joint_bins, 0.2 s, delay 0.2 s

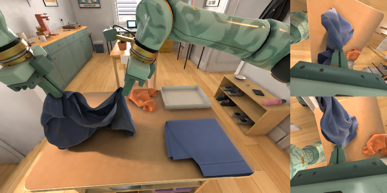R joints 116 19 -83 95 -100 90 -37, 470 44 316, 8 41 -91, 100 -2 7, 2. L joints 103 57 -62 113 143 -129 16, 473 252 316, 23 -15 -96, 97 5 23, 3. Torso joints 278. Base. Head -3 38. Camera 177 -4 525, 78 -3 -62, -4 -100 0

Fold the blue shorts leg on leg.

132 134 137 131 129 124 130 8 112 129 144 130 119 153 115 0 128 128 128 128 128 128
